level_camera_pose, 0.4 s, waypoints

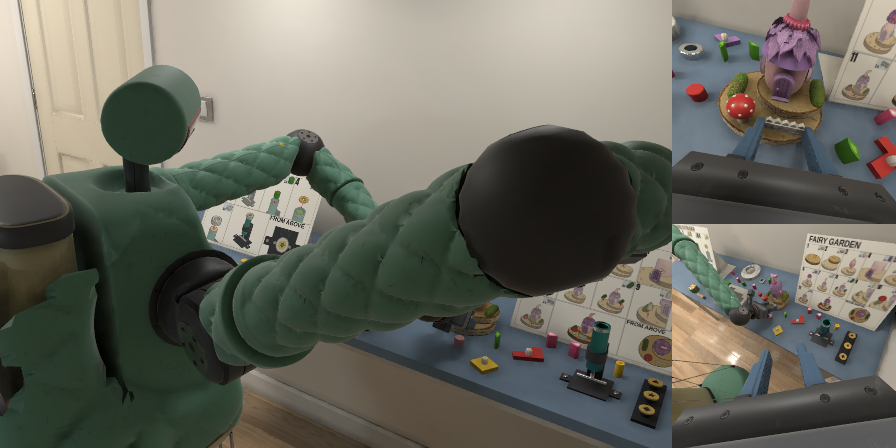R 434 407 933, -8 69 71, 99 0 12, 35. L 320 758 1322, 50 58 65, 79 0 -61, 51. Base. Camera 795, 1 36 93, 100 -2 0
R609602483492569571599500512035 L580689581550558565579500439051 B500500500

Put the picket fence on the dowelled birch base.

L580690580550558565579501439066
